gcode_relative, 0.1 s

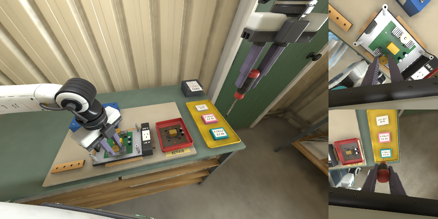R 485 -202 309, 0 0 -100, 8 -100 0, 29. L 317 229 85, 0 0 -100, 94 -33 0, 26. Base. Head 8 45. Camera 150 11 494, 70 10 -71, 14 -99 0

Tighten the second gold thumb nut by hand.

T1 G91 G1 X0.0 Y0.0 Z0.0 A0.0 B0.0 C0.0 S0.0
T2 G91 G1 X0.0 Y0.0 Z0.0 A0.0 B0.0 C-13.0 S0.0
